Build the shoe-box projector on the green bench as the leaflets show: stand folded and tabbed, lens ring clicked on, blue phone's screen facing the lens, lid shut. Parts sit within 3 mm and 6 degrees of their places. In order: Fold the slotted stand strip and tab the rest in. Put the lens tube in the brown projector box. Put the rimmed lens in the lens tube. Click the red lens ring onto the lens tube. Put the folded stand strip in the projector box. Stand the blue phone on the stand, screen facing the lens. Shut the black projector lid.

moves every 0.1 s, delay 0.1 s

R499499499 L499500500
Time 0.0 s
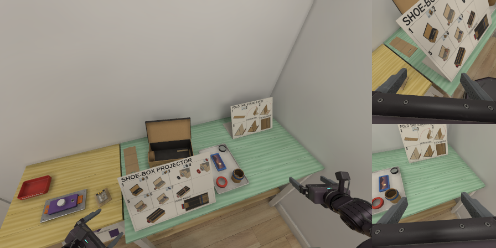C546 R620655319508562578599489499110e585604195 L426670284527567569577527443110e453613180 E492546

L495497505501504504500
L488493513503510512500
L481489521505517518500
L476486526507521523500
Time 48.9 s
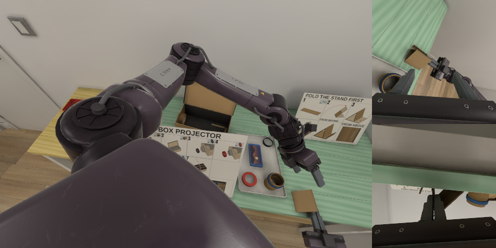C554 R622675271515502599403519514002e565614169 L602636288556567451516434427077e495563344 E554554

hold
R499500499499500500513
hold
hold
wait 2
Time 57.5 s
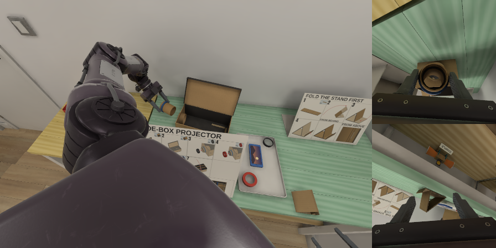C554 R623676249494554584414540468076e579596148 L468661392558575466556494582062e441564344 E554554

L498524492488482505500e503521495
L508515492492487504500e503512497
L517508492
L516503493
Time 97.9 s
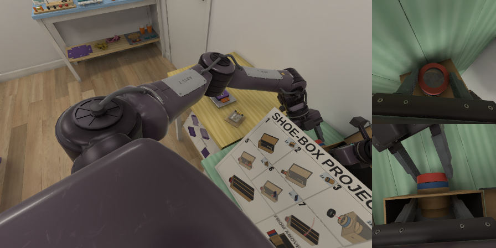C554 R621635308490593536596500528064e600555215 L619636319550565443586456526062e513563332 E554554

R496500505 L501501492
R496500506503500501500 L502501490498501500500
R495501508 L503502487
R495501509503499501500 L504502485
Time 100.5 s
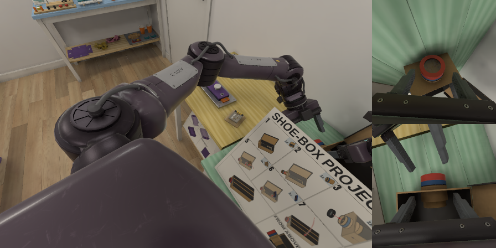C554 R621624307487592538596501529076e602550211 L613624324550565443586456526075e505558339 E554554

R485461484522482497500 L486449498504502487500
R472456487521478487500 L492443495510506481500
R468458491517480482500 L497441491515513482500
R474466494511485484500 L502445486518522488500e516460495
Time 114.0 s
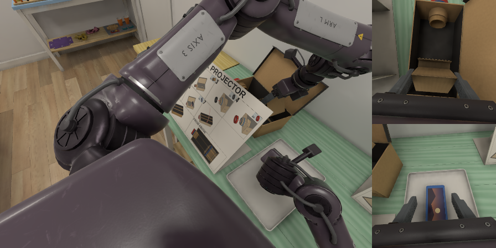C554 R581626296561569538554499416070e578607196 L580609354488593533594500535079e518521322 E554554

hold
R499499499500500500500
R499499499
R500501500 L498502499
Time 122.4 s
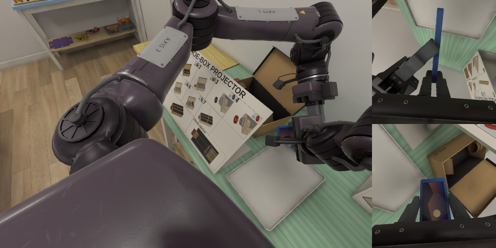C554 R578601309530577557490443582057e598524212 L585588303510557418589531533008e501536341 E554554

hold
hold
hold
hold
R495495494
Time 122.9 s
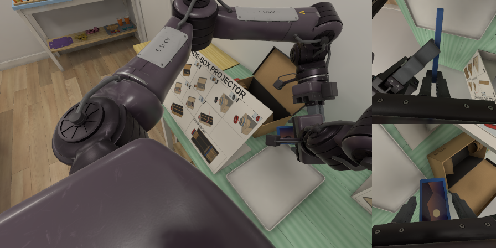C554 R578601309530577557490443582072e598524212 L585588303510557418589531533008e501536341 E554554

R487486487
R481479481502502503500 L496501503504500495500
R480478476504506509500 L492503512510501487500
R482478472506511516500 L487504521516503481500
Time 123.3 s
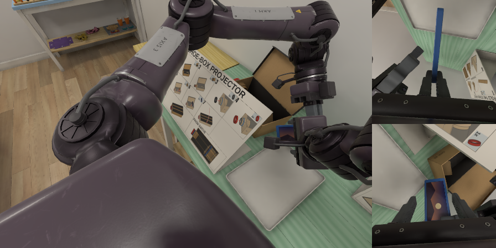C554 R572594303528577558494441581072e597521210 L584589304514559421591524534008e498536342 E554554

R485479467508515524500 L485503525521506478500e463488510
R492481467509518528500 L485503525524509478500
R499484469509520529500 L486504524526512479500
R505487474508520529500 L488505524527515482500
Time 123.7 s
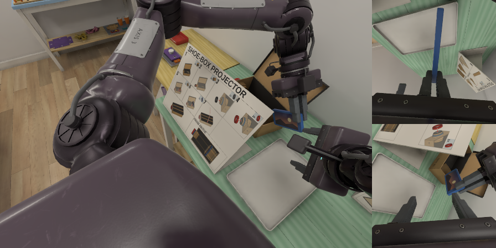C554 R567585290515577562536437569072e603522193 L579590316529575441595482524008e483532347 E554554

R509490480506520529500 L490507524527517486500
R514492485504520530500 L492508524527520490500
R518494490504520530500 L493510523527522494500
R521496495503521529500e497516470 L494511523526524498500
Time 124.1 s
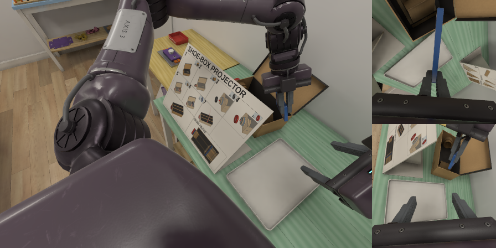C554 R572581282500575567579459546072e605532172 L575594327532588466591461484008e476526347 E554554

R524498499501521528500 L494511523525525502500
R526499505501521528500 L494512523523526505500e524479487
R527502510500521529500 L493513524522527508500
R528504513499521528500 L493513524520528510500e531489486
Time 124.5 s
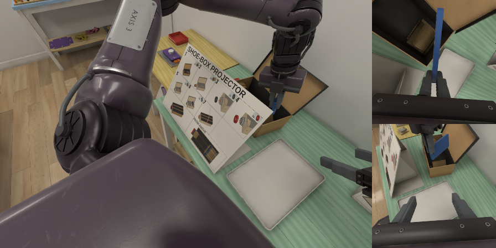C554 R583581283490571570599499515072e604538162 L572600338520598490576479438008e483518342 E554554

R528505517498522528500 L492514523518528513500e534496486
R527506521497522528500 L491514519515526515500e535497484
R526507524497522527500 L492512513512523515500
R524508527497523527500 L495508507508516511500
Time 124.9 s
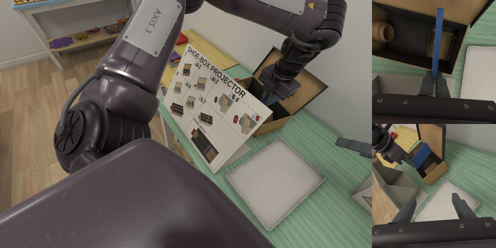C554 R596584291483568572589542481072e605543166 L569607348499599511544510411008e496515336 E554554

R521509529496523526500 L497503502
R518510531495523526500
R515510532495524526500
R512510531495525525500
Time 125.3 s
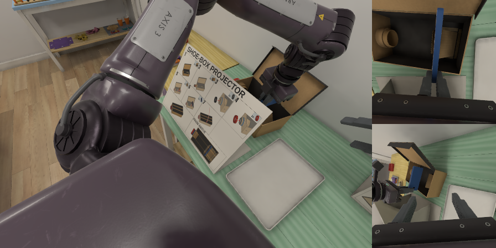C554 R606588305481565573552570451072e607548178 L568608349494598516534518408008e501514333 E554554

R509510528495525525500
R507507523496524523500
R508505517497521519500
R506502510498515513500
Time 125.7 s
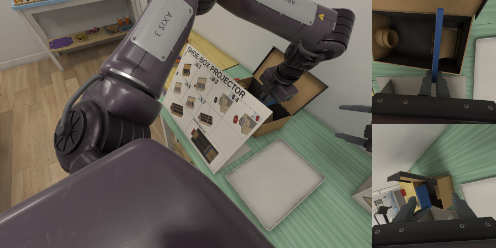C554 R610592317485564575503576435072e607554190 L568608349494598516535517408008e501514332 E554554

R502500503499507506500
hold
hold
R499499499
hold
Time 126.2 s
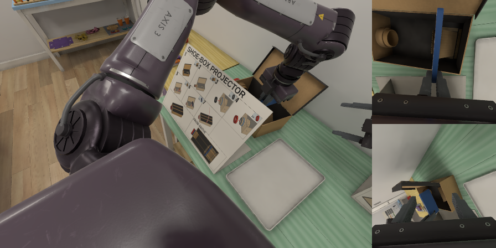C554 R612593319486564575490575434072e607555192 L568608349494598516535517408008e501514332 E554554

hold
L500499500
hold
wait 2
L498513500
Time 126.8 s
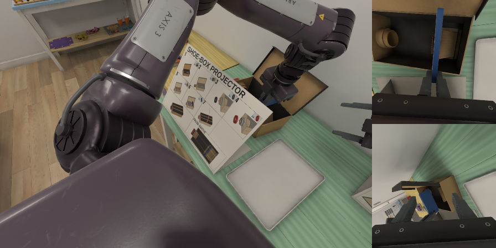C554 R612593319486564575490575434072e607555193 L568608349494598516535517408008e501514332 E554554

L497527502500501501500
L497534503
L498533503e507525507
L498531502e505525507
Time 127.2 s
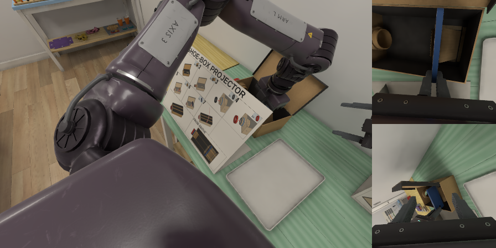C554 R612593319486564575490575434072e607555192 L567620350493598516534518407008e504519334 E554554

L498527502e505523506
L498519501e504520505
L498513500e503515503
L499509500
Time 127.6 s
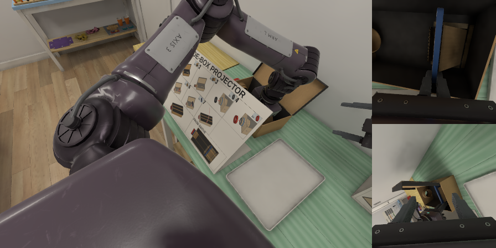C554 R612593319486564575490575434072e607555192 L567631351493598516534518407008e505529337 E554554

L499507500
hold
L499500499
hold
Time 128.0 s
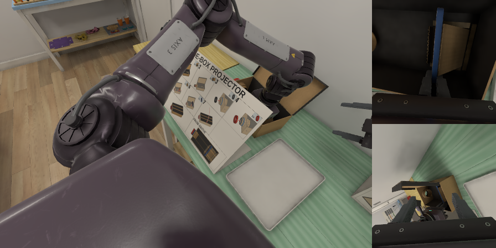C554 R612593319486564575490575434072e607555192 L567634352493598516534518407008e505531338 E554554

hold
L499499499501500500515
hold
hold
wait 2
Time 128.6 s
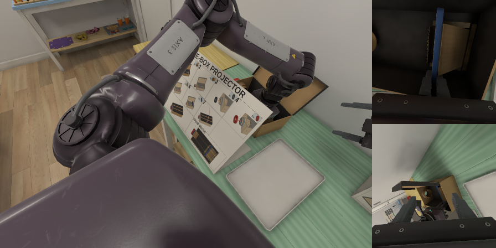C554 R612593319486564575490575434072e607555192 L567634351493598517534518408011e505531337 E554554

hold
R500499503500504504464 L500492498
R500497509501511512500 L500479496
R500496513501516519500 L501470495
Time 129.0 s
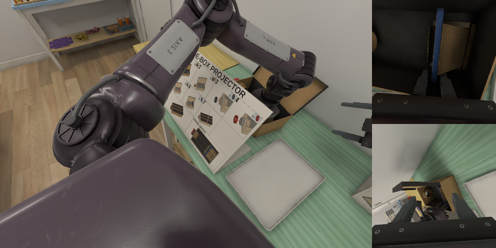C554 R612593319486564576489575435072e607556193 L567634351493598517534518408023e505531337 E554554

R500495515502520524500 L500466496
R500496516502522526500 L500466498499500498500
R500496516501521527500e495512511 L500469500498499496500
R500496516502521528500 L501468504495497490500
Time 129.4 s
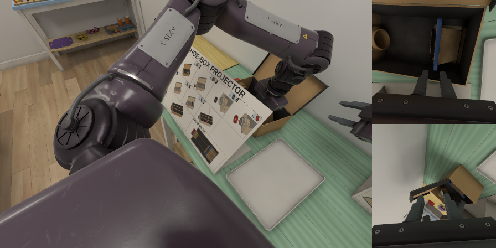C554 R612591326488558581444563447036e605562197 L567619350495598517534517408023e501524337 E554554

R501496516502521528500 L502462510491495481500
R500498517502520528500 L501455516486492477500
R499497517502520528500 L500451520481491476500
R501498516502520529500 L500450522477492479500
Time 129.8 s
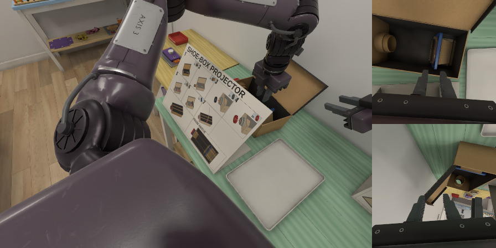C554 R613590333491552585412536468036e602568202 L568605353514599507541500409023e482521344 E554554

R502498516502519529500 L499449522473493484500e483503503
R502499514502517527500 L499455518474495490500
R502500510503514523500 L499464514481497496500
R501500506502510516500 L500475507488499499500
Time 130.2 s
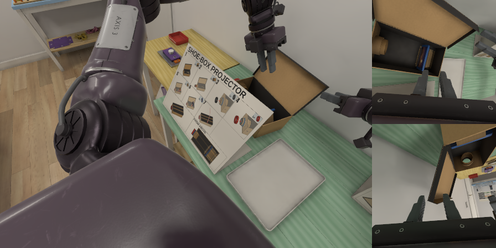C554 R614590341495546589400494497036e599574208 L569583363542587475546456423023e472523346 E554554

R501499501501505507500 L500488501
hold
hold
hold
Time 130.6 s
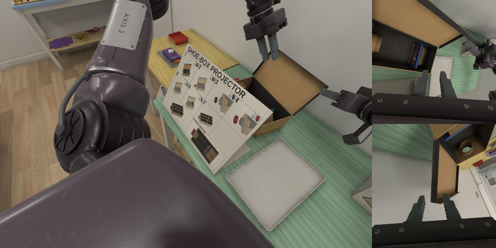C554 R614590343497543590404474509036e597577209 L568575367544582463546444431023e476521344 E554554

hold
hold
L500500497
hold
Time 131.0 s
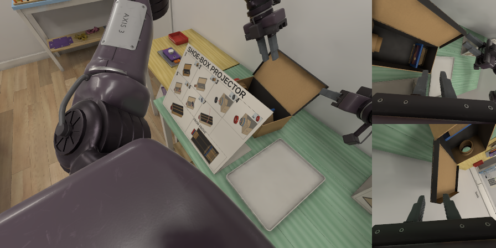C554 R614590343497543590404475509036e597577209 L568575367544582463546444431023e476521344 E554554

L500499497
hold
hold
R500505510
R499511520500499500500
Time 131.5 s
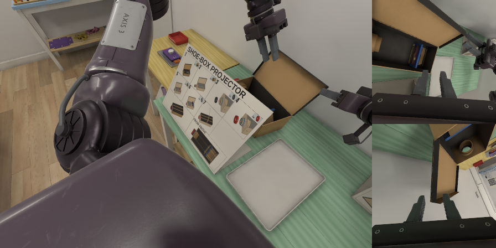C554 R614590343497543590404475509036e597577209 L568575366544582463546444431023e476521344 E554554

R492507516501496495500
R486500505502493489495
R480495495503490484500
R474494489505488479500
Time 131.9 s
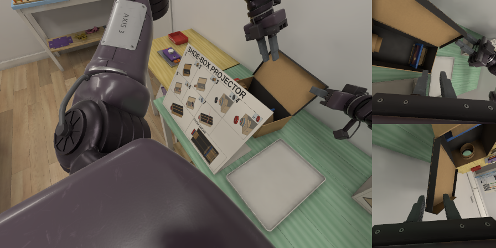C554 R610593349495542590401486501036e595576214 L568575366544582463546444431023e476521344 E554554

R468497486506486476500
R465501486506484474500e507501482
R465506487507484473500
R466510487508484473507
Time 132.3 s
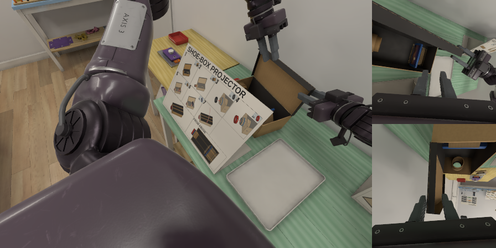C554 R596593345490537592405525479031e598577207 L569575366544582463546444431023e476521344 E554554

R468515487508485473500
R471519487509485472500
R477523487510485470500
R484524487511485469500
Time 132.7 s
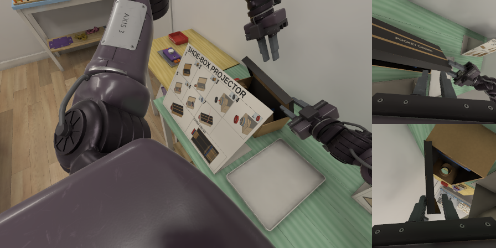C554 R583600339482531593432565465035e599580199 L569575366544582463546444431023e476521344 E554554

R490523489510486471500
R493521491509488476500
R495519494506493485500e499502500
R496519497e498504502
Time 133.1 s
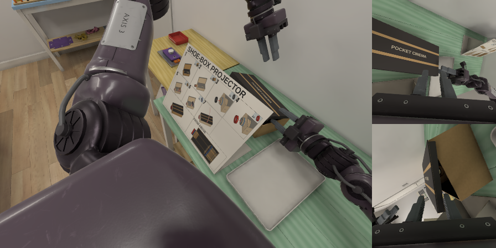C554 R579609336476527593467588466038e600581195 L569575366544582463546444431023e476521344 E554554

R498515498
R499511498
R499508499
R499508499
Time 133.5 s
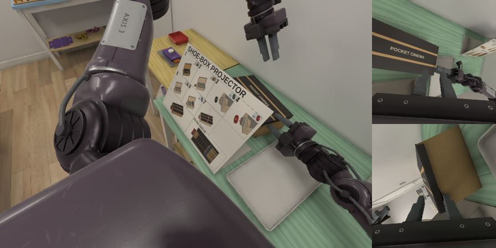C554 R578617335476526593472590468038e599583195 L569574366544582463546444431023e476521344 E554554

R500508499
R501507498
R502505495
R503503492
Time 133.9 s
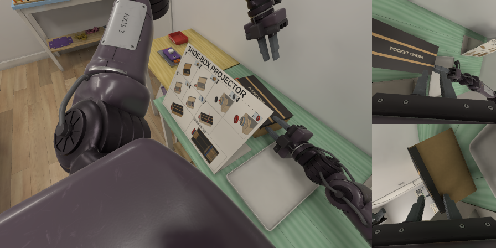C554 R578621335476526593472590467038e598584196 L569574366544582463546444431023e476521344 E554554

R502501494
hold
hold
hold
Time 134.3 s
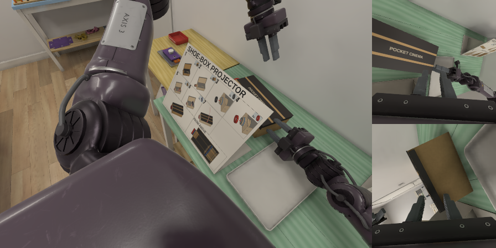C554 R578621334476526593472590467038e598585194 L569574366544582463546444431023e476521344 E554554

hold
R504496489498501501500
R510494478494503502532
R518498469486506506500
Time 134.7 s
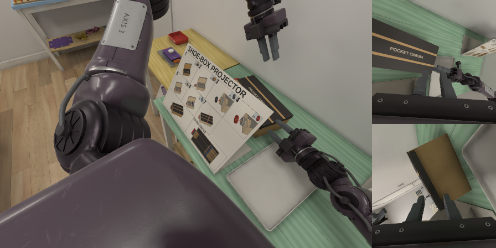C554 R580621330477529593471589465038e598584192 L569575366544582463546444431023e476521344 E554554

R524504464478508509500
R523506465478507508500
R518506472483505505500e507481492
R509503484491503503500e504488498
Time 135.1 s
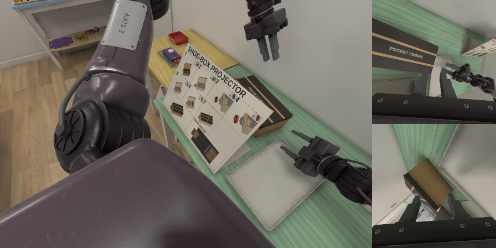C554 R589622316482552584457572446062e603576184 L569575367544582463546444431023e476521345 E554554

R503500494497501501500
hold
R500499499
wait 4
R499499500
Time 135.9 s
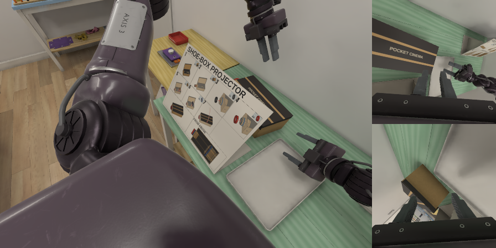C554 R591623314482556581455569443070e604573182 L569575367544582463546444431023e476521344 E554554

hold
hold
hold
hold
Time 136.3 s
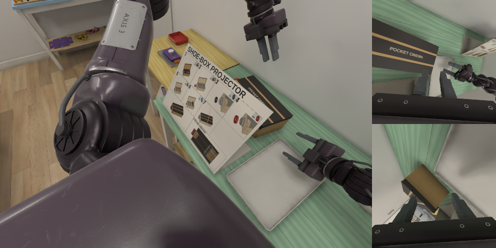C554 R590623314482556581455569443070e604574182 L569575367544582463546444431023e476521344 E554554

hold
hold
hold
hold
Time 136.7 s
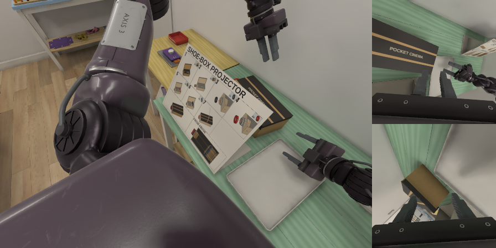C554 R590623314482556581455569443070e604574183 L569575367544582463546444431023e476521344 E554554

hold
hold
hold
hold
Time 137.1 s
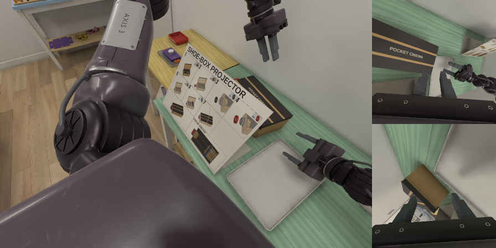C554 R590623314482556581455569443070e604574183 L569575367544582463546444431023e476521344 E554554

done
